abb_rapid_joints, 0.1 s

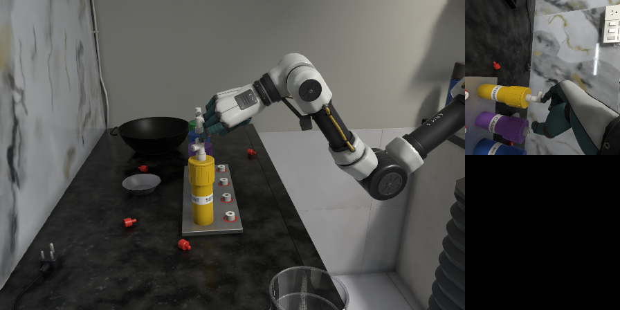R joints 46 8 100 -5 -84 -49, 627 -353 224, 38 -63 -67, 88 47 5, 28, tips 15 17 125, 14 77 125, 7 43 74, -10 40 66, -21 39 60. Torso joints 322. Base. Camera 838 435 503, -29 -88 -37, -95 31 0
MoveAbsJ [45.6,8.3,99.8,-4.9,-84.3,-48.5], vmax, fine, tool0;
g_MoveTo 28.3;
Set_thumb [14.9,16.7,124.7];
Set_index [14.4,76.8,125.1];
Set_middle [6.6,43.2,73.8];
Set_ring [-9.7,40.4,65.6];
Set_little [-21.5,38.7,59.5];
Set_torso [322.3];
Set_base [0.0,0.0,0.0];

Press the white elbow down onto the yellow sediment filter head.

MoveAbsJ [48.1,8.0,98.6,-5.2,-87.5,-49.8], vmax, fine, tool0;
g_MoveTo 26.5;
Set_thumb [15.0,16.8,124.8];
Set_index [18.1,73.2,125.3];
Set_middle [6.5,43.3,73.7];
Set_ring [-9.8,40.4,65.5];
Set_little [-20.8,38.8,58.7];
Set_base [0.1,0.0,0.0];
